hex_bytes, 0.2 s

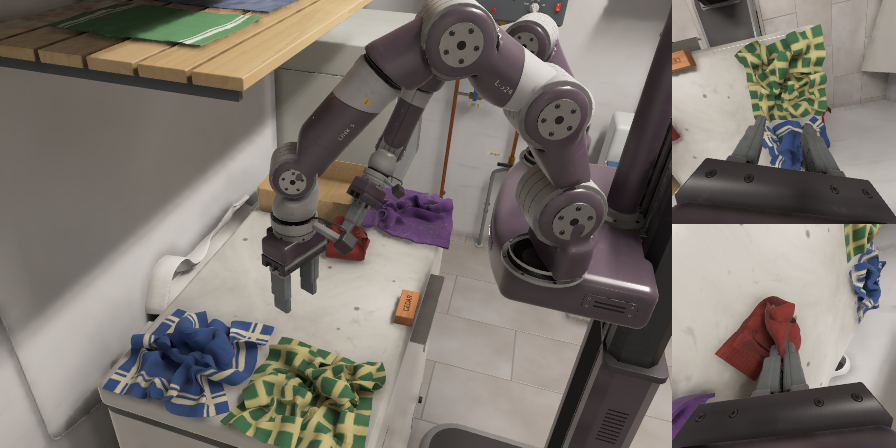R 48 750 1140, -45 76 -47, -52 -65 -55, 7. L -52 583 691, 0 100 0, -64 0 -77, 50. Base. Camera 812, 1 54 84, 100 -2 0

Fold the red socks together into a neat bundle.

7FB7CC8207C27DC844F39800800800800800800785800800800
